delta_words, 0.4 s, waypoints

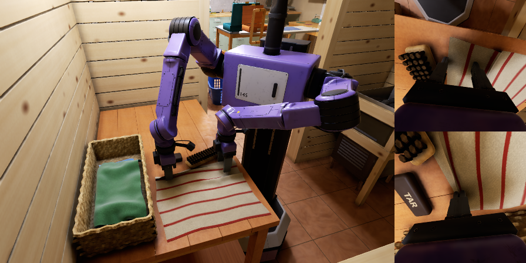R -110 605 631, 0 100 0, 26 0 -96, 2. L 104 605 699, -1 100 0, 27 0 -96, 55. Base. Camera 1418, 0 54 84, 100 0 0

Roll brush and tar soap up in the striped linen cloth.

R left 1 down 3 tipaway 0 close 2 L left 8 up 41 away 10 ccw 1 open 6 B500500500
